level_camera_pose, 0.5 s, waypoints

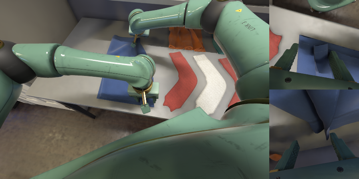R 38 405 602, 11 74 66, -99 0 17, 66. L 51 420 161, 18 98 -3, -97 19 15, 66. Base. Head -21 63. Camera 450, 0 89 45, 100 0 0
R509601400511574566401500517066 L513605290518598497403519515066 B500500500 E500500

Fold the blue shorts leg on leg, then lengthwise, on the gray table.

R521599398511574566401500517066 L533601287542590493411543514066 E501500
